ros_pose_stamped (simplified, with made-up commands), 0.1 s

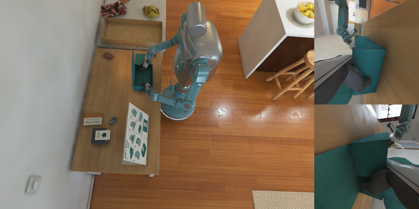R 450 -136 25, 71 -8 -70, 10 99 -1, 0, tips 14 40 123, 21 52 126, 4 52 124. L 450 108 36, 65 -23 -73, 17 97 -15, 3, tips 13 -42 121, 20 -59 124, 5 -61 123. Base. Camera 500 929 1544, -10 -40 -91, -99 12 6
right_pose: {position: {x: 0.4504, y: -0.1357, z: 0.0254}, orientation: {x: 0.045, y: 0.920, z: -0.023, w: 0.389}}
right_gripper: {position: 0.0000}
right_thumb: {thumb_x: 0.0138, thumb_y: 0.0399, thumb_z: 0.1235}
right_index: {index_x: 0.0214, index_y: 0.0521, index_z: 0.1258}
right_middle: {middle_x: 0.0042, middle_y: 0.0516, middle_z: 0.1244}
left_pose: {position: {x: 0.4499, y: 0.1075, z: 0.0364}, orientation: {x: 0.052, y: 0.928, z: -0.101, w: 0.356}}
left_gripper: {position: 0.0032}
left_thumb: {thumb_x: 0.0131, thumb_y: -0.0415, thumb_z: 0.1207}
left_index: {index_x: 0.0202, index_y: -0.0588, index_z: 0.1239}
left_middle: {middle_x: 0.0046, middle_y: -0.0607, middle_z: 0.1230}
base: {forward: 0.0000, left: 0.0000, turn_left: 0.000}

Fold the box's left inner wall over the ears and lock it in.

right_pose: {position: {x: 0.4517, y: -0.1356, z: 0.0245}, orientation: {x: 0.044, y: 0.920, z: -0.023, w: 0.389}}
right_thumb: {thumb_x: 0.0155, thumb_y: 0.0662, thumb_z: 0.1107}
right_index: {index_x: 0.0189, index_y: 0.0313, index_z: 0.1157}
right_middle: {middle_x: 0.0046, middle_y: 0.0449, middle_z: 0.1206}
left_pose: {position: {x: 0.4485, y: 0.1052, z: 0.0217}, orientation: {x: 0.036, y: 0.932, z: -0.055, w: 0.356}}
left_gripper: {position: 0.0000}
left_thumb: {thumb_x: 0.0177, thumb_y: -0.0604, thumb_z: 0.1123}
left_index: {index_x: 0.0199, index_y: -0.0432, index_z: 0.1176}
left_middle: {middle_x: 0.0047, middle_y: -0.0559, middle_z: 0.1210}
base: {forward: 0.0000, left: -0.0001, turn_left: 0.000}
